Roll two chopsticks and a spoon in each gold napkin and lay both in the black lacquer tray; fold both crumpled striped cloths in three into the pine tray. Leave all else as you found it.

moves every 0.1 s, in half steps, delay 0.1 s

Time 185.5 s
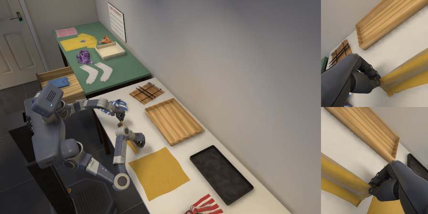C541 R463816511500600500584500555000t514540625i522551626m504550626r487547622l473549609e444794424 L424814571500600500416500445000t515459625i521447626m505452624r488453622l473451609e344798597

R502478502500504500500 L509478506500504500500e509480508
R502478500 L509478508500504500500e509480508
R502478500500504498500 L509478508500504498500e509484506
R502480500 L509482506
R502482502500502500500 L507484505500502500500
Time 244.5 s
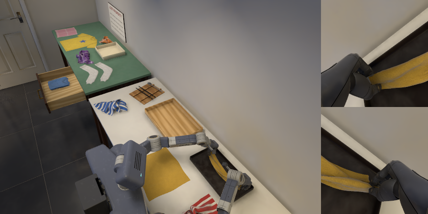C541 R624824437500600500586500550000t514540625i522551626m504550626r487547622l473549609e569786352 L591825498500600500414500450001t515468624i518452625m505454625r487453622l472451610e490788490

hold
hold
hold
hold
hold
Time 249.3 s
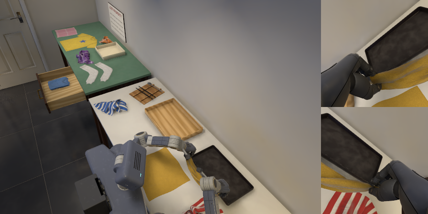C541 R580802413500600501586499550000t514540625i522551626m504550626r487547622l473549609e569785330 L546803472500600501414501450000t515468624i523453625m505454625r487453622l472451610e470791500

R454494474 L454496472e481478515
R461496477e500488486 L461496477e483470517
R469496480e505474483 L469494482e483468517
R478496486e505472485 L478496486e485474514
R485496491e504478490 L485498491e490480509
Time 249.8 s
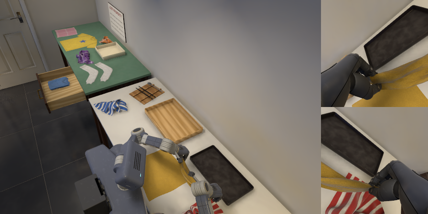C541 R569801406500600500587500550000t514540625i522551626m504550626r487547622l473549609e568783326 L535802466500600501414500450000t515468624i523453625m505454625r487453622l472451610e465786504

Re501488494 L492498497e495490505
Le498498502
R498500500
hold
hold
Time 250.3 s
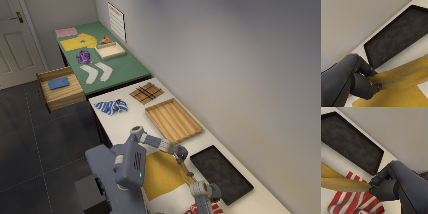C541 R568800406500600500586500550000t514540625i522551626m504550626r487547622l473549609e569780324 L534802465500600500414500450000t515468624i523453625m505454625r487453622l472451610e463783505

L498498498
hold
hold
B499503500
B497508500
B495515500
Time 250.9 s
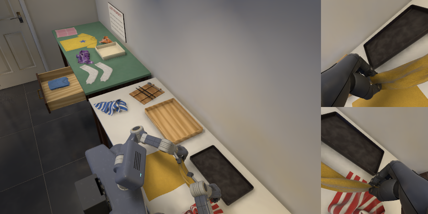C541 R568801406500600500586500550000t514540625i522551626m504550626r487547622l473549609e568781324 L534802465500600500414500450000t515468624i523453625m505454625r487453622l472451610e463783505

B492521500
B490528500
B488534501
B486539501
R498498502 B484544501
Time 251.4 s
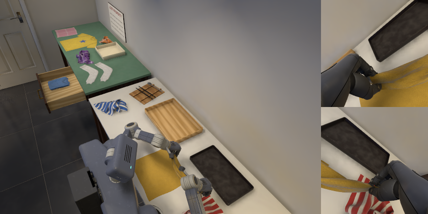C541 R556801416500600500586500550000t514540625i522551626m504550626r487547622l473549609e558781333 L522802475500600501414500449000t515468624i523453625m505454625r487453622l472451610e453783514

B483549500
B481554500
B479558500
B478561501
B477564501
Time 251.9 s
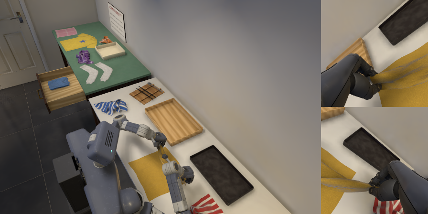C541 R533801436500600500586500550000t514540625i522551626m504550626r487547622l473549609e536781352 L499802495500600500414500449000t515468624i523453625m505454625r487453622l472451610e431783533

B477566501
B476567501
B476567501
B476568500
B476568500
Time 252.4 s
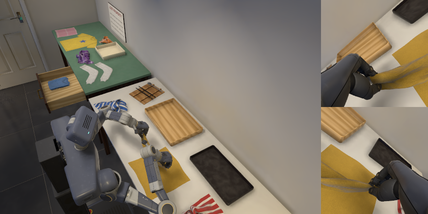C541 R503800462500600500586500551000t514540625i522551626m504550626r487547622l473549609e507781378 L469802521500600500414500449000t515468624i523453625m505454625r487453622l472451610e401783557

B476567501
B477564501
B478562501
B479559501
B480555500
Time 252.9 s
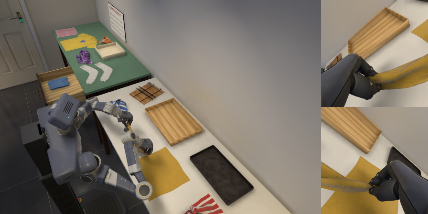C541 R475800487500600500586500551000t514540625i522551626m504550626r487547622l473549609e478781402 L440802545500600500414500449000t515468624i523453625m505454625r487453622l472451610e372783582

B482551500
B483546501
B485541501
B487536500
B490530500
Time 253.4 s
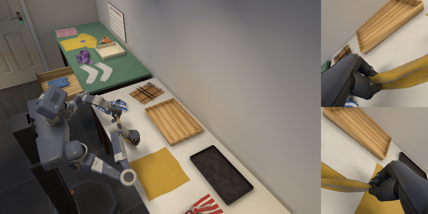C541 R454800505500600500586500551000t514540625i522551626m504550626r487547622l473549609e457781421 L419802563500600500414500449000t515468624i523453625m505454625r487453622l472451610e350783601

B492523500
B494517500
B496511500
hold
hold
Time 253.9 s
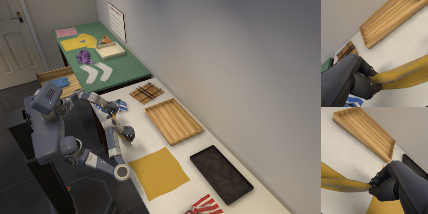C541 R446800511500600500586500551000t514540625i522551626m504550626r487547622l473549609e447781429 L411802570500600500414500449000t515468624i523453625m505454625r487453622l472451610e340783609

hold
hold
hold
hold
hold
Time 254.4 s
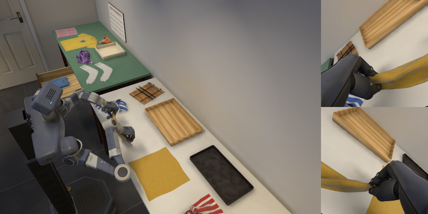C541 R446800511500600500586500551000t514540625i522551626m504550626r487547622l473549609e447781429 L411802570500600500414500449000t515468624i523453625m505454625r487453622l472451610e340783609

hold
hold
R495502495e501494496 L494502497e493496503
R489506492e500488488 L491506494e489490506
R480510488e499484484 L485512491e485486507
R474514483e496492485 L480518488e483496505
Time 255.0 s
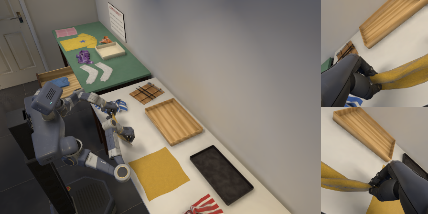C541 R445801510500600500586500551000t514540625i522551626m504550626r487547622l473549609e447779428 L410802569500600500414500449000t515468624i523453625m505454625r487453622l472451610e339782609

R471518479e494504487 L476524486500502500500e482510501
R469520480500502500500 L476526486e482518499
R469522480 L476528486e482520497
R473524481 L478528488e480520499
R478524486 L482526489e482518499
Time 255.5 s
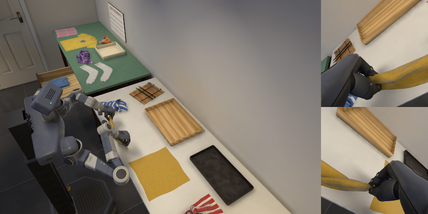C541 R438806506500600500586500550000t514540625i522551626m504550626r487547622l473549609e446780424 L405809566500600500414500449000t515468624i523453625m505454625r487453622l472451610e334784610

R485522491 L487524492500502500500e484516497
R493520495 L493524495e487514496
R496520497 L494522497e489512496
R500522500 L494520497e489512496
R500522500 L496520497e490510496
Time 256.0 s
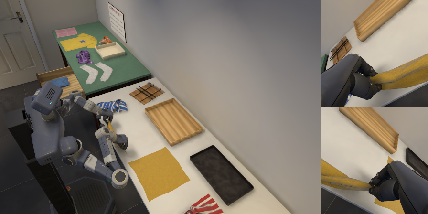C541 R435813504500600500586500550000t514540625i522551626m504550626r487547622l473549609e444784422 L402816564500600500413500450000t515468624i523453625m505454625r487453622l472451610e330788609

R500520500 L496518497e490508498
R502518500 L498516500
R504514501 L500514500
R506510503 L504512503
R511508508 L509508506
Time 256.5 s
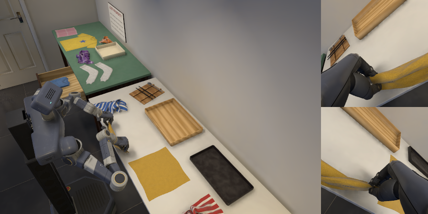C541 R435818504500600500586500550000t514540625i522551626m504550626r487547622l473549609e442786420 L402821564500600500413500450000t515468624i523453625m505454625r487453622l472451610e328791608

R517508509 L513506508
R518508511 L517508509
R520506512 L518508511
R522506512 L520506512
R522506514 L520506512e505514495
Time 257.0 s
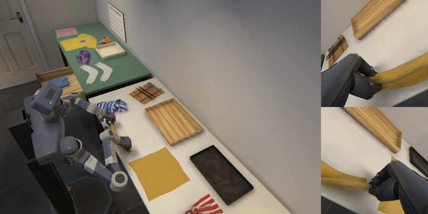C541 R440821507500600500586500550000t514540625i522551626m504550626r487547622l473549609e442787421 L406824567500600500413500450000t515468624i523453625m505454625r487453622l472451610e328792607

R520506514 L518506511
R518508511e497514506 L518508511
R519510509e495516505 L516510511
R517512509 L515512509
R517514509 L515512509
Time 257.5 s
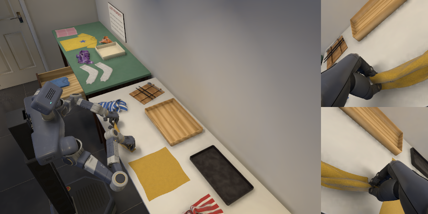C541 R446823510500600500586500550000t514540625i522551626m504550626r487547622l473549609e442789422 L411826570500600500413500450000t515468624i523453625m505454625r487453622l472451610e330794606

R515516509 L517512509
R515516509 L515512509
R513516508 L513514508
R509516506 L511512506
R508514503 L509510506
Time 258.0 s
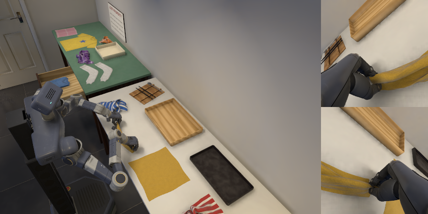C541 R451828513500600500586500550000t514540625i522551626m504550626r487547622l473549609e441791423 L416830573500600500413500450000t515468624i523453625m505454625r487453622l472451610e331795606

R508512503 L506508503
R506512503 L504508501
R502512502 L502508500
R502512500 L502506502
R502508500 L502504502
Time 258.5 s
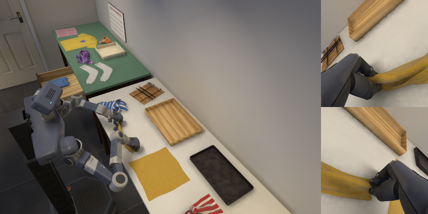C541 R452832514500600500586500551000t514540625i522551626m504550626r487547622l473549609e440793423 L418833574500600500413500450000t515468624i523453625m505454626r487453622l472451610e331796605

R500504500 L500504500
R500502500 L500504500
hold
hold
R498500500
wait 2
Rt505532483i497481491m501492495r500502500l499502500 Lt502483495i497507497m500502498r500498500l499497500
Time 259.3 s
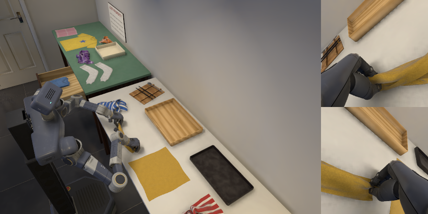C541 R453833514500600500586500550000t514540625i522551626m504550626r487547622l473549609e440794423 L418833574500600500413500450000t515468624i523453625m505453626r487453622l472451610e331796605

Rt503513493i499499498m500504498r499512501l498510501 Lt501495498i499495501m499489500r500492500l498488501
Rt501490499i499514500m500516500r499521501l498521501 Lt500510500i499477502m499475500r499472502l498475501
Rt501481500i499519500m500520500r499522500l500522500 Lt500516500i501474501m500476500r499471501l501475500
Rt501476502i499520499m501517501r501514499l501514499 Lt500518501i500476499m500485500r501481499l502484499
Rt500487501i500510499r501507499l501507499 Lm500491499r501493498l502492498
